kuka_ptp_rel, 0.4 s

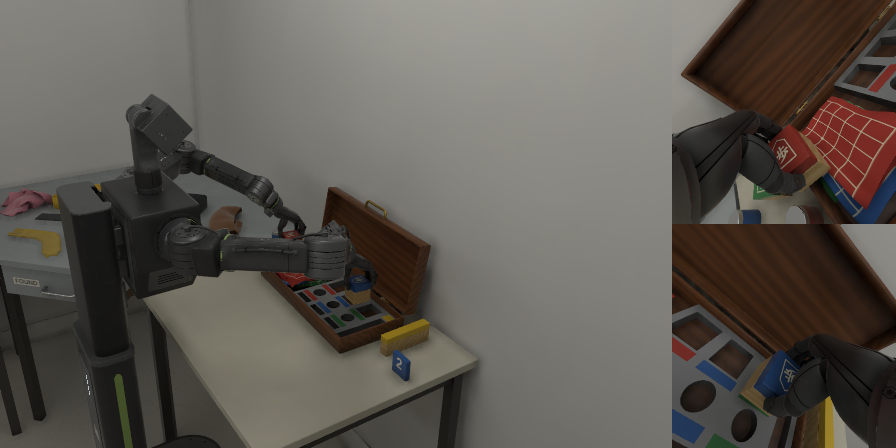R joints 96 47 -112 108 51 -60 79, 562 -185 121, -1 -1 -100, 100 -6 -1, 49, tips 12 10 105, 18 72 105, 3 72 105, -11 72 102, -23 69 92. L joints 92 51 -105 111 52 -55 62, 545 169 124, 0 0 -100, -98 22 0, 49, tips 13 -9 104, 17 -71 105, 3 -71 105, -11 -71 102, -24 -68 92. Torso joints 714. Base. Camera -367 -1466 1048, 50 75 -42, 84 -55 2

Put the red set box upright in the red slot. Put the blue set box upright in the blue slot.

R: PTP_REL {A1 -1.14, A2 -9.62, A3 0.54, A4 -7.96, A5 1.68, A6 -0.24, A7 1.73}
R: GRIP(34.0)
L: PTP_REL {A1 -0.87, A2 -5.90, A3 1.11, A4 -2.49, A5 -1.80, A6 -3.62, A7 5.82}
L: GRIP(34.0)
